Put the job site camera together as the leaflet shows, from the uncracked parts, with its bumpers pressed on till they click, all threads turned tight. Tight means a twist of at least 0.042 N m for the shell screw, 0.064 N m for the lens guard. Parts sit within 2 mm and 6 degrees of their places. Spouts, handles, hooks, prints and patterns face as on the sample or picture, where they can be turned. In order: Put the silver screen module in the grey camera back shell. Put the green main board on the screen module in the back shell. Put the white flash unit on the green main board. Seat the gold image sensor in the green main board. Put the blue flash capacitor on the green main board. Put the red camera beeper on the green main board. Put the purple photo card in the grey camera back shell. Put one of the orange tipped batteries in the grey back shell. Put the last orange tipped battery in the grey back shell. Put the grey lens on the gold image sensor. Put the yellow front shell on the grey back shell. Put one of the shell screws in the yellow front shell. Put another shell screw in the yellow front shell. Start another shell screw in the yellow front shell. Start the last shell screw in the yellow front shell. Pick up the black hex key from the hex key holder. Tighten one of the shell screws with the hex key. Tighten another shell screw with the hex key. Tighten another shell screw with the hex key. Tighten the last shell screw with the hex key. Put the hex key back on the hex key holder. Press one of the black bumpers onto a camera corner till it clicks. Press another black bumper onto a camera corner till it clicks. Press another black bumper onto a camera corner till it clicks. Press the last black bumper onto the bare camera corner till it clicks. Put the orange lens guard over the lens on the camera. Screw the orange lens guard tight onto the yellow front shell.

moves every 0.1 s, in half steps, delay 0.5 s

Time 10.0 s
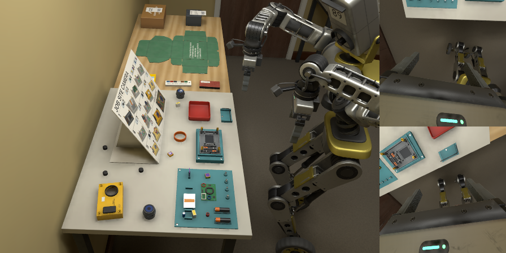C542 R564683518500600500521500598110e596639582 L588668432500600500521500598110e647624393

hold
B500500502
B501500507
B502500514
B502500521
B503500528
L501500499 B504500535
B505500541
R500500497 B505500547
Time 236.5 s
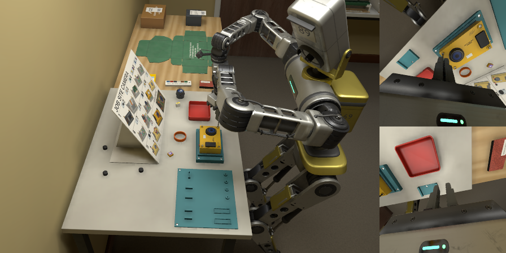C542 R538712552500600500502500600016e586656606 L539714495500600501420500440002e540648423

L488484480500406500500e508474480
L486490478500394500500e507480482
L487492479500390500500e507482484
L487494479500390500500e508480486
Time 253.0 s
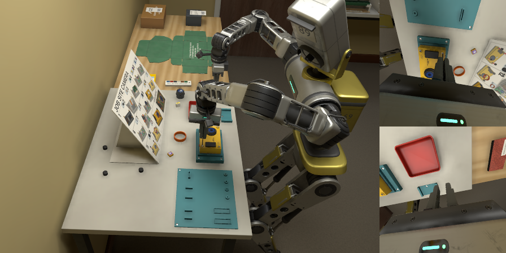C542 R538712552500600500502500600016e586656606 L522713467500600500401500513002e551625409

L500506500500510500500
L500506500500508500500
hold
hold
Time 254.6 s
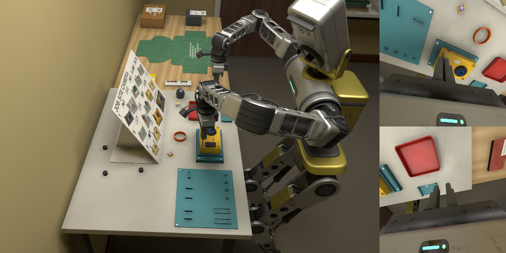C542 R538712552500600500502500600016e586656606 L522714467500600500494500600002e548634405

L500506500500618500500e497518492
L500506500501620499500
L500506500501620499500e497518494
L500506500500618500500
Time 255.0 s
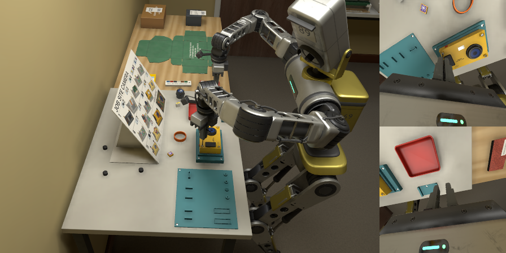C542 R538712552500600500502500600016e586656606 L522714467500600500574500568002e547638402

L500506500500618500500
L500506500500620500500e497514497
L500506500500620500500
L500506500500618500500
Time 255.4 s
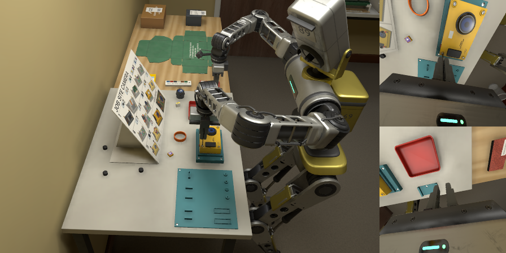C542 R538712552500600500502500600016e586656606 L522714467500600500599500486002e546642401

L500506500500618500500e497514497
L500506500500618500500
L500504500500618500500
L500500500500604500500e500508497
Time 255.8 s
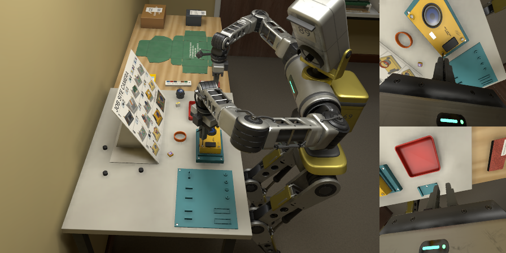C542 R538711552500600500502500600016e586656606 L522714467500600500552500415002e545645400

L501492499500522500500
L501486499500432500500
L500488500500390500500e503482503
L500496500499382499500e503478506
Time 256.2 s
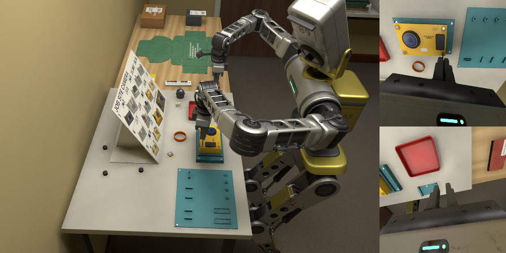C542 R538711552500600500502500600016e586656606 L522714467499600500468500405002e545647399

L500500500500380497500
L500500500500380500500
L500500500500382500500e503484503
L500500500500382500500
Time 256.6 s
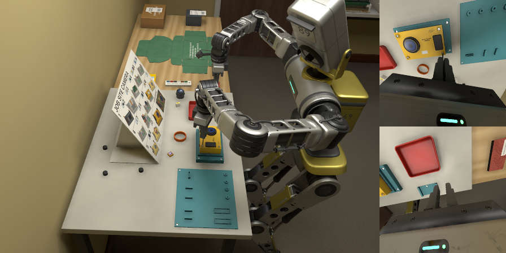C542 R538711552500600500502500600016e586656606 L522712467500600500472500404002e545648399

L500500500500382500500e504482504
L500500500500382500500
L500500500500380500500e503482508
L501500501500380500500
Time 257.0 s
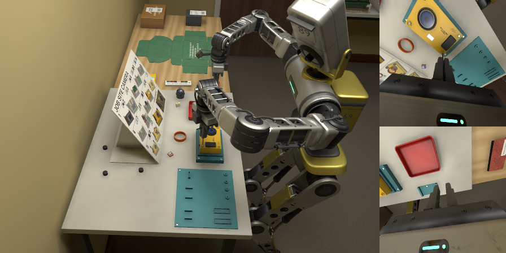C542 R538711552500600500502500600016e586656606 L522712467500600500557500418002e546644400

L503500500500382500500e504480507
L500500500501382499500
L500498500501382499500e506480508
L500500500500380500500
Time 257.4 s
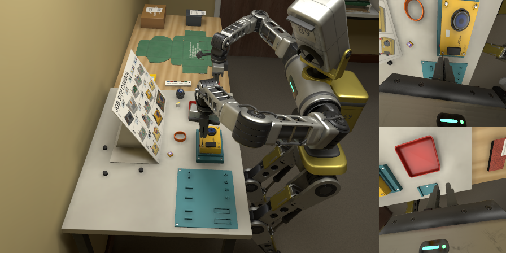C542 R538712552500600500502500600016e586656606 L522712467500600500600500493002e546641401

L500500500500380500500e506476514
L500500500500382500500
L500500500500382500500
L499500501501382499500e507476515
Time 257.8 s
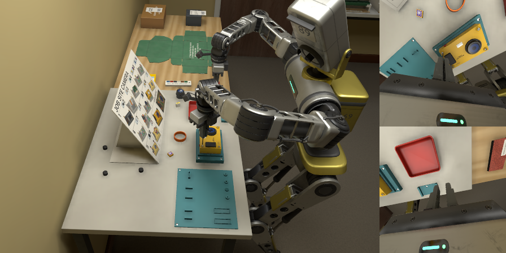C542 R538712552500600500502500600016e586656606 L522712467500600500568500574002e547637402

L499502501501382499500
L500504500500380500500
L500504500500380500500e509472523
L499502501500390500500
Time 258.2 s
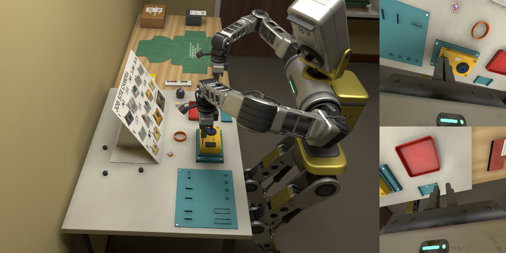C542 R538711552500600500502500600016e586656606 L522712467500600500485500599002e549632405

L500502500500432500500
L500502500500476500500
L500500500
L500498500500500500500
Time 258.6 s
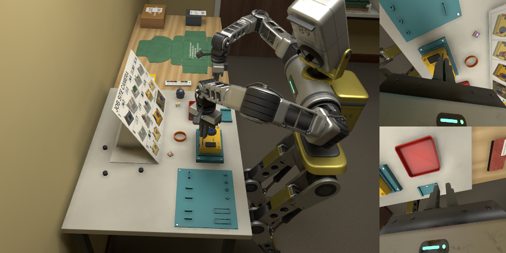C542 R538712552500600500502500600016e586656606 L522712467500600500413500550002e550627408

hold
L500500500
L500502500
L500508500
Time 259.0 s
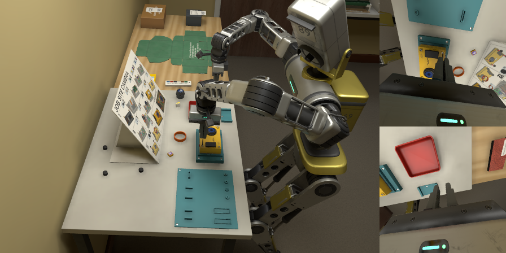C542 R538712552500600500502500600016e586656606 L522713467500600500401500510002e551623411

L500514500
L500510500500506500500
L500510500501510499500
L500506500501508499500
hold
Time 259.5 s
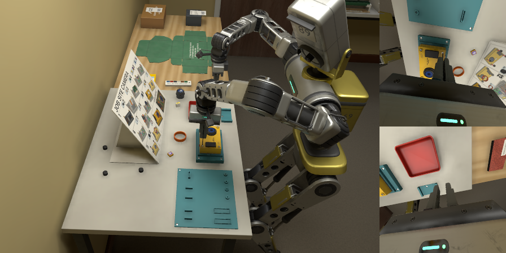C542 R538712552500600500502500600016e586656606 L522712467500600500401500510002e551623411

hold
L500506500500550500500e496510496
L500506500499598501500
L500506500501616501500
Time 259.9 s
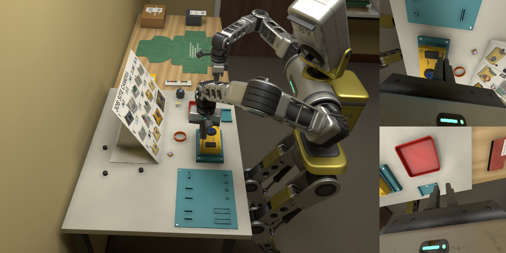C542 R538712552500600500502500600016e586656606 L522714467500600500401500514002e551624411

L500506500503618500500e491528480
L500506500500618500500
L500506500500618500500
L500506500500620500500e491526486
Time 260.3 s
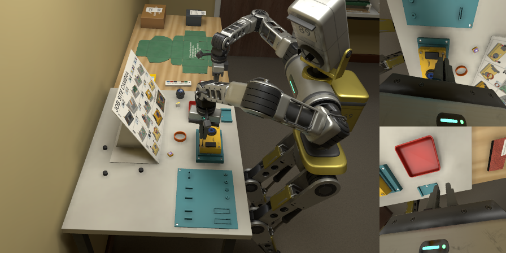C542 R538712552500600500502500600016e586656606 L522714467500600500404501529002e551625410

L500506500501620499500
L500506500500618500500e494524489
L500506500500618500500
L500506500501618499500e494522492
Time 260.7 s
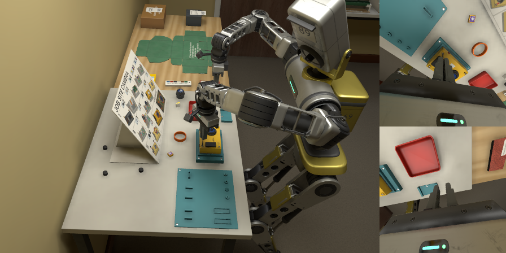C542 R538712552500600500502500600016e586656606 L522714467500600500461500592002e549630406

L500506500501618499500
L500506500503620500500e496522490
L500506500500620500500
L500506500500618500500e496518496
